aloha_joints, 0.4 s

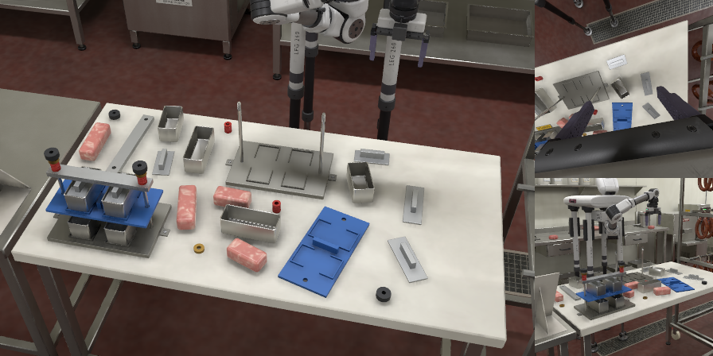R joints 37 117 -55 112 -50 107 -88, 535 171 1175, 0 0 -100, 4 100 0, 110. Torso joints 606. Base. Camera 2009 178 2140, -70 -16 -69, -22 98 -1
[0.652, 2.046, -0.966, 1.952, -0.873, 1.873, -1.539, 1.00, 0.606, 0.000, 0.000, 0.000]

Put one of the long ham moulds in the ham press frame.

[0.806, 1.961, -1.066, 1.965, -0.997, 1.841, -1.471, 0.65, 0.606, 0.000, 0.000, 0.000]
